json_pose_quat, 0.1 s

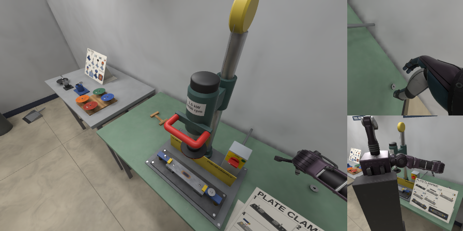R 373 -575 213, -14 -32 -94, 71 -69 13, 56, tips 12 5 104, 20 74 105, 5 73 105, -8 34 56, -18 33 50. Base. Camera 132 -10 789, 72 -6 -69, -8 -100 0
{"arm": {"position": [0.373, -0.575, 0.213], "rotation": [0.124, 0.911, 0.374, -0.125], "gripper": 0.056, "thumb": [0.012, 0.005, 0.104], "index": [0.020, 0.074, 0.105], "middle": [0.005, 0.073, 0.105], "ring": [-0.008, 0.034, 0.056], "little": [-0.018, 0.033, 0.050]}, "base": [0.000, 0.000, 0.000]}

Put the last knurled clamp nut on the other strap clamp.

{"base": [0.001, -0.048, -0.002]}
